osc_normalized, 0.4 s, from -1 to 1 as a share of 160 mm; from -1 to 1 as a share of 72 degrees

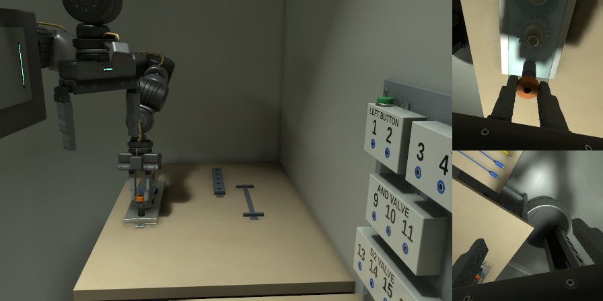R 419 -223 356, 0 0 -100, -59 -80 0, 110. L 355 213 78, 0 -20 -98, 100 -2 0, 26. Base. Camera 654 -881 517, -5 96 -27, 100 6 0

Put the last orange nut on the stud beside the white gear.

[0.000, 0.000, 0.000, 0.000, 0.000, 0.000, -1.00, 0.005, -0.001, -0.022, 0.000, 0.000, 0.000, 1.00, 0.000, 0.000, 0.000]
